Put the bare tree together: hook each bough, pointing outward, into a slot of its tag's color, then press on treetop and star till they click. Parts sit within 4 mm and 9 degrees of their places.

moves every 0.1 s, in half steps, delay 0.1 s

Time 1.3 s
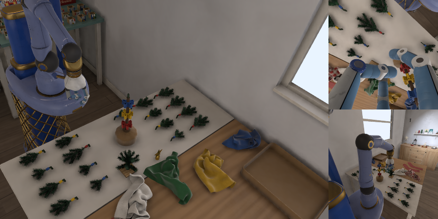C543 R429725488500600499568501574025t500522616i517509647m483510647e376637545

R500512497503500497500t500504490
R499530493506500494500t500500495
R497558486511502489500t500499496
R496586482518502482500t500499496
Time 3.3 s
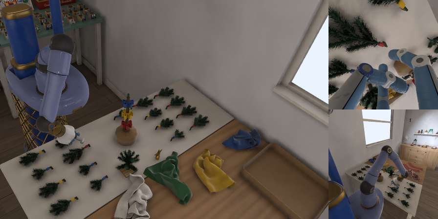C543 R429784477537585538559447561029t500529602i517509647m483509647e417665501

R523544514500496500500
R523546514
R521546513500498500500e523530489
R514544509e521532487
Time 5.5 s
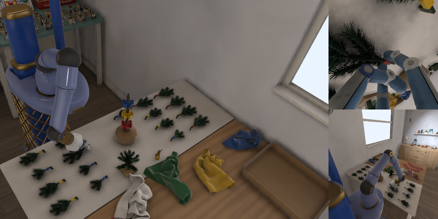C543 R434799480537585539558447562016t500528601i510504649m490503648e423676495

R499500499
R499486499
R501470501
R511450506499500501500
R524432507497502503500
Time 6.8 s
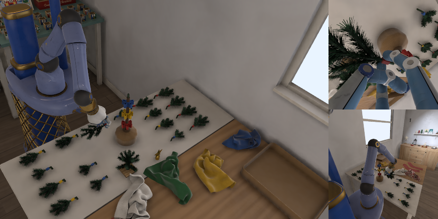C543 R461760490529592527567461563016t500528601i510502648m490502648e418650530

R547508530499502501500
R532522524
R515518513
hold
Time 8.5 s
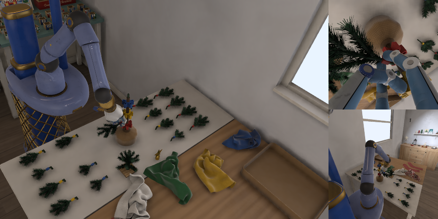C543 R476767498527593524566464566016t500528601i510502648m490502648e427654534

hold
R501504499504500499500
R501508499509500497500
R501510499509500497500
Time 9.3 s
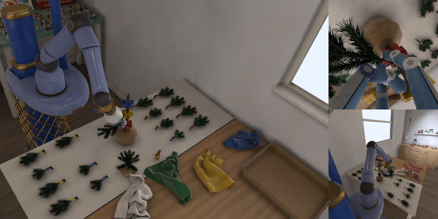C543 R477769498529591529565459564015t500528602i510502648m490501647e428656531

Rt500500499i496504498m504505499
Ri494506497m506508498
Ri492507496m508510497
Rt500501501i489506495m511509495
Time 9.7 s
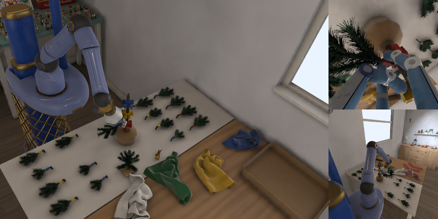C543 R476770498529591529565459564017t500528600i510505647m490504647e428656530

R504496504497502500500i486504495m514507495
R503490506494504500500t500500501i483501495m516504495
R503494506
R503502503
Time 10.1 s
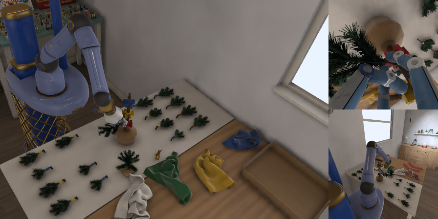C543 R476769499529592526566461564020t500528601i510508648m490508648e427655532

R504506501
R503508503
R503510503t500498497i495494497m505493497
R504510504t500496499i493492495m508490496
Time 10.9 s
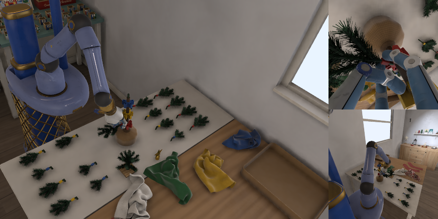C543 R477771499529592526566461564014t500525599i510500646m490499647e428656531

Ri509505500m491505500
hold
R500500500t500500499i510502499m489502499
Rt500500498i508504500m492504500
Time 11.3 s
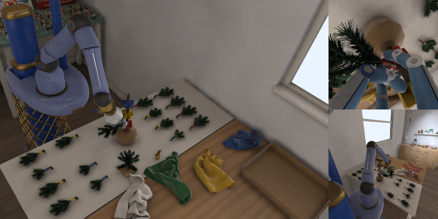C543 R477772499529592526566461564022t500528602i514504646m486503647e428656531

Ri502504500m499504500
Ri498504501m502504501
Rt500500501m504503500
Ri497501500
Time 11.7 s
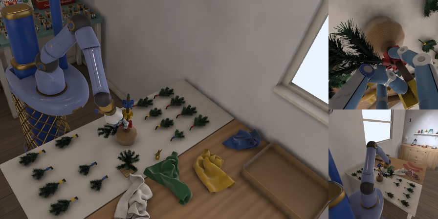C543 R477772499529592526566461564031t500528600i520508646m481508647e428656531

Rt500500502
hold
hold
R497484497506500494500
R492468491511500489500
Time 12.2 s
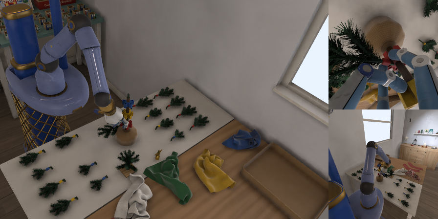C543 R477771499530592526566460564029t500528603i517509647m483509647e428656531

R479454482510500490500e473484493
R470444467504504496500
R473432442503514506500
R478420415504528516500
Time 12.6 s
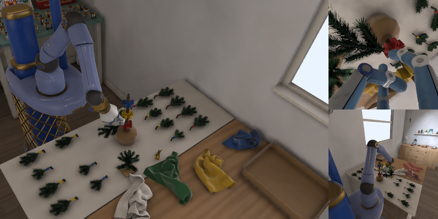C543 R472761494535589530565454560029t500528603i517509647m483509647e423653530

R488420397506540525500
R496424391506548528500
R503428390503550528500e534532475
R505434394501550527500e537538469
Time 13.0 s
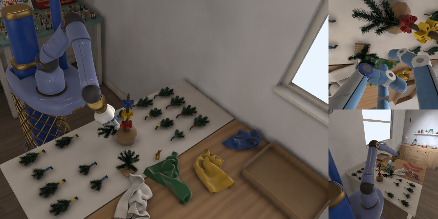C543 R469744472527593524587465536029t500528603i517509647m483509647e422653527

R505450417498540521500e531534469
R503468443499528513500
R502484473499516507500
hold
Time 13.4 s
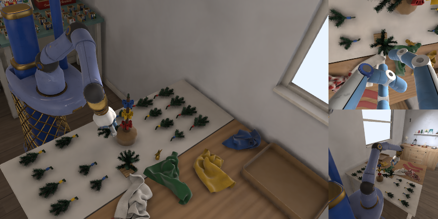C543 R470734456520596518597478511029t500528603i517509647m483509647e428660521

R501500499
hold
hold
B500504500
B501510499
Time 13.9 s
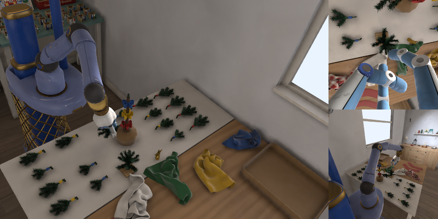C543 R470734456519597517597479510029t500528603i517509647m483509647e429661520

B502517497
B503524497
B504531496
B505538495
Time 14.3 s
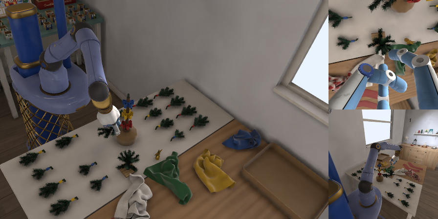C543 R474734459520597517597479510029t500528603i517509647m483509647e434661524

B505543494
B505549494
B506553493
B507555493
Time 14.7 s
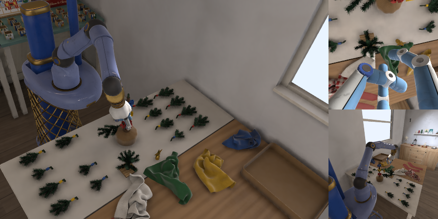C543 R486734470520597517597479508029t500528603i517509647m483509647e447661535

B507558493
B507560492
B507560492
B507559492
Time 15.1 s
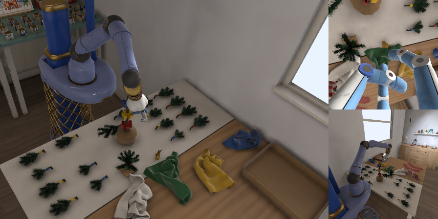C543 R503734483520597516598479506029t500528603i517509647m483509647e465661549

B506558493
B506556493
B506553493
B506549494
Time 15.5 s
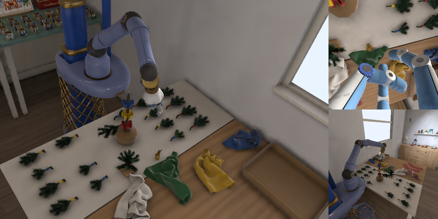C543 R520734496520597516598479504029t500528603i517509647m483509647e483661563

B505544494
B504537495
B504531496
B503525497
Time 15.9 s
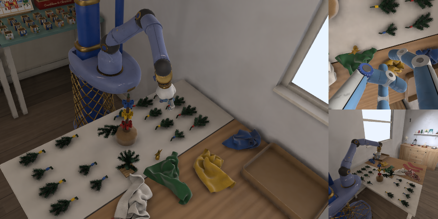C543 R533734506521597515598479502029t500528603i517509647m483509647e498661573

B502518498
B501510499
hold
hold
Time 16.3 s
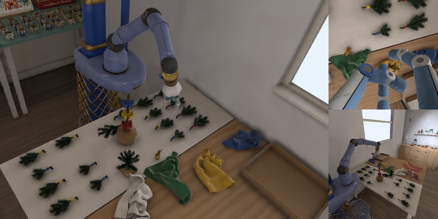C543 R539734510521597515598479502029t500528603i517509647m483509647e504661578

hold
hold
hold
hold
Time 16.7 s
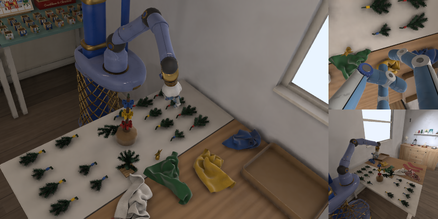C543 R539734510521597515598479502029t500528603i517509647m483509647e504661577

R496512486499510504500t500494513i497499500m503499500
R493530468495520509500t500459541i502502500m498502500
R490550447493532515500t500449540i507505500m492505500
R486564430490544518500t500458524i510506500m490506500
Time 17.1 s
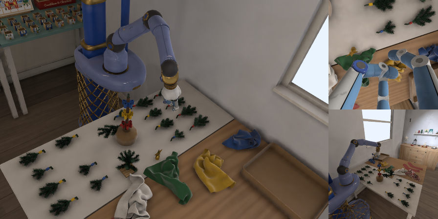C543 R538738505518598512598483493014t500507632i517510646m483510647e506663576

R482576419486552520500t500477507
R483582418483552517500i504502500m496502500
R483586418481552516500t500495501e536576467
R484588423481550513500t500497501e533580467
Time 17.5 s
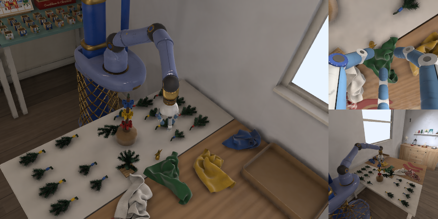C543 R534755488506600498591494459041t500473646i525515647m475515647e512675568

R486592436483542511500e526576472
R489590451485532506500e519566477
R493572471490518502500t500499500
R496550489494508500500
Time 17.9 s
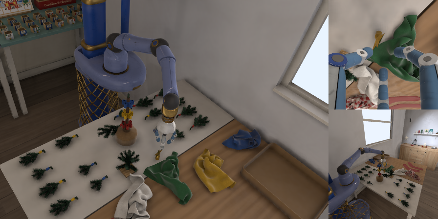C543 R532773476497599488577494436043t500471647i525515647m474515647e517691562

R500526497
R502510501
hold
hold
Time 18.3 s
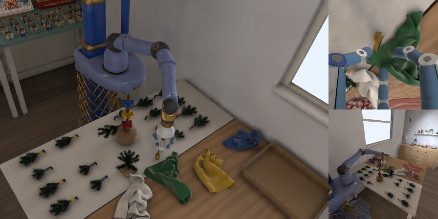C543 R532778475497599486576493435043t500470647i525515647m474515647e518695561

hold
hold
R489504501511502499500
R480512502521504497500
R480522499521506494500
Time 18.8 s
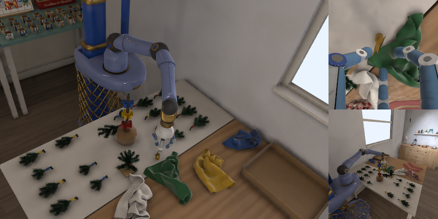C543 R530779475497600491575496434043t500470647i525515647m474515647e517696559

R487532500514504496500
R494542500
R499550502501500498500
R499554502
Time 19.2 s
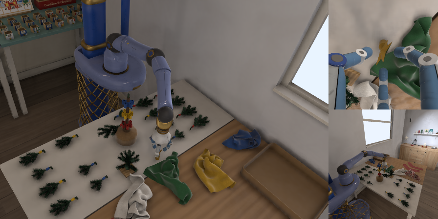C543 R528788476500600500573500432043t500470647i525515647m474515647e513702552

R498552499
R500548500
R500538500
R500522500
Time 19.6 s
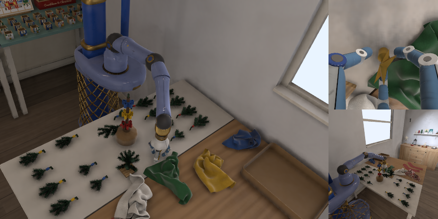C543 R528798476500600500573500432043t500470647i525515647m474515647e513708551

R500508500
hold
hold
Rt500503500i498499500m503498500
Rt500506500i496498500m504497500
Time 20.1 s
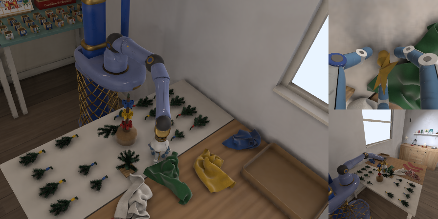C543 R528799476500600500573500432043t500470647i525515647m474515647e513708551

Rm504497500
Rt500506500i496497500m505497500
Rt500505500i496497500m505498500
Rt500505500i496497500m505498500
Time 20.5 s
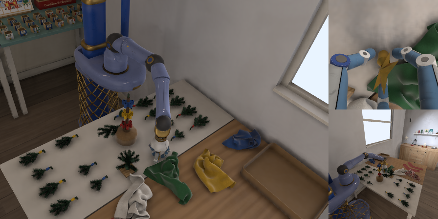C543 R528799476500600500573500432033t500477647i522513647m479512647e513708551

Rt500505500i496498500m505497500
Rt500505500i496498500m505497500
Rt500505500i496498500m505497500
Rt500506500i495498500m505497500
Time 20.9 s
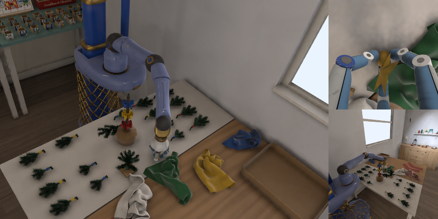C543 R528799476500600500573500432020t500483647i517510647m485509647e513708551

Rt500503498i497498498m504498498
Rt500507496i490494495m510494494
Rt500512493i485490491m515491490
Rt500513493i483490490m516491490
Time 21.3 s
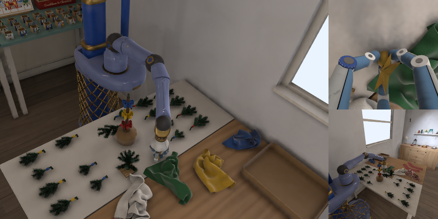C543 R528799476500600500573500432016t500485646i516509647m487507647e513708551

Rt500508496i488493494m511495494
hold
hold
R498476499
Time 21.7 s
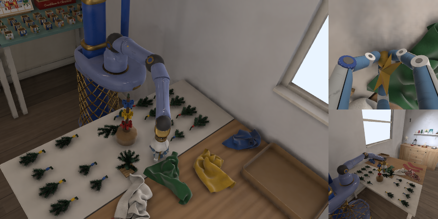C543 R528799476500600500573500432015t500486646i515509646m487507646e513708551

R493450499e503476505
R473422498503500500500
R449406496507500501500
R424404491510502501500t500510496i487492493m513495494
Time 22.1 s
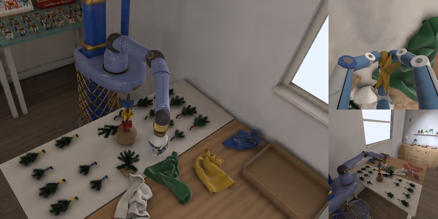C543 R524788475500600501573500432015t500486646i515509646m487507646e513703552

R407410489510502501500t500511495i485491492m514494493
R397420489510502501500t500512494i484490490m516493491
R391430487507502501500e453468478
R386438483507502501500e448478475
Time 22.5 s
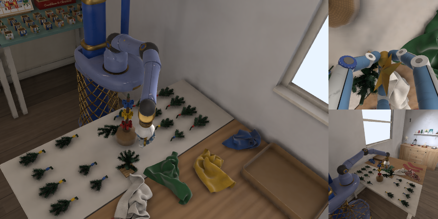C543 R501768473500600507572505431015t500486646i515509646m487507646e502690548

R382448482507502501500e439484470
R377460478506502500500e432492466
R375474478504502498500e430502465
R373488480e432506466
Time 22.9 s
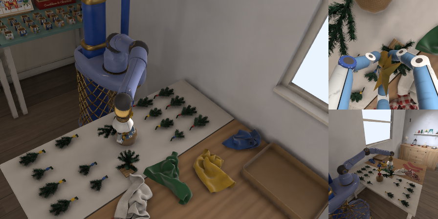C543 R479759469501599511571507430015t500486646i515509646m487507646e492687544

R371504485500502500500e434508470
R373524492498502499500e440508478
R377540501496502499500e447510482
R384556507493500499500e458510485
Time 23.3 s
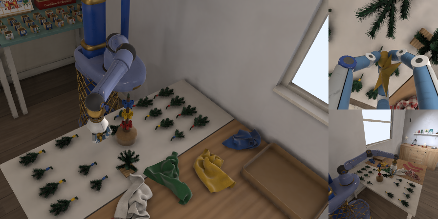C543 R452762467503599511571506429015t500486646i515509646m487507646e477689537

R393568512493498499500
R399580514492498501500
R409586518492500501500
R429594516492500501500
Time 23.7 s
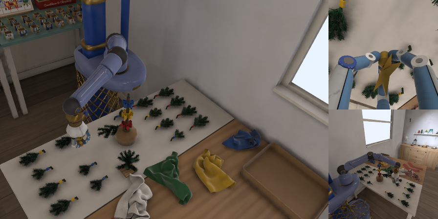C543 R430777470504600506571502430015t500486646i515509646m487507646e468692534

R451596511e479544485
R474580507m516494491
R492556501
R500530500
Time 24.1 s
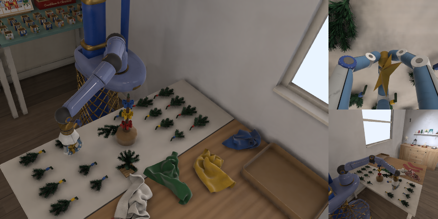C543 R420796472504600504571500430015t500486646i516509646m488507646e461702530

hold
hold
R502498501499500502500
hold
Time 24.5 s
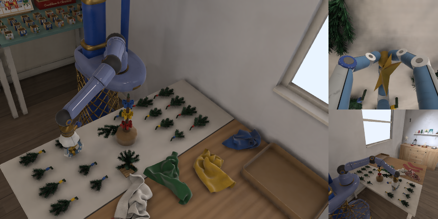C543 R420798472504600503571500430015t500486646i516509646m488507646e461703530

hold
R500504500499500502500
R500510500497500503500
R500510500
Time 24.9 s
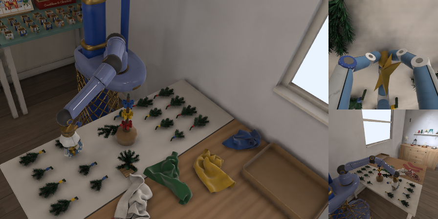C543 R421799472502600502571500430015t500486646i516509646m488508646e463702530

R500508500
hold
hold
hold
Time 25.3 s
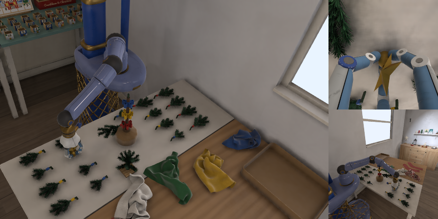C543 R421800472502600502571500430015t500486646i516509646m488508646e463703530

R499502502
hold
hold
R500502500
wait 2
Rt500506498i491494496m508497497
Rt500499500i499500500m501500500
Ri501500500m499500500
Rt500499500i501501500m499501500
Rt500498500i501501500m498501500
Rt500497500i502501500m498502500
Rt500490500i508504500m492505500
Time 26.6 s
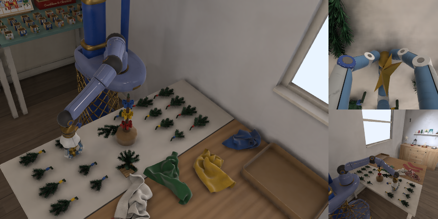C543 R421800472502600502571500430020t500484646i518510647m485509646e463703530

R500500500t500486500i511506500m489506500
Ri508505500m490505500
Ri503502500
hold
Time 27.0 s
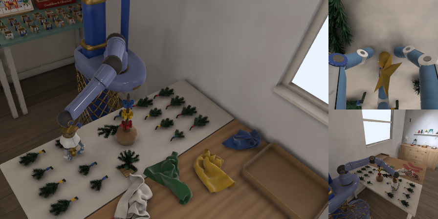C543 R421800472502600502571500430044t500470646i527516647m475514646e463703530

hold
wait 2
R500474500
R500444500
R502414501
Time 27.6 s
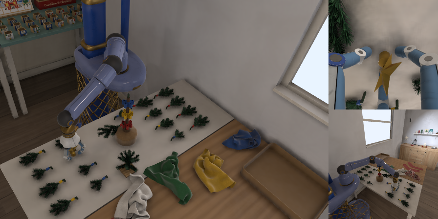C543 R420799472502600502571500430046t500469646i527515647m474515646e463702531

R500402500e508452515
R500414500
R501434498
R500464500
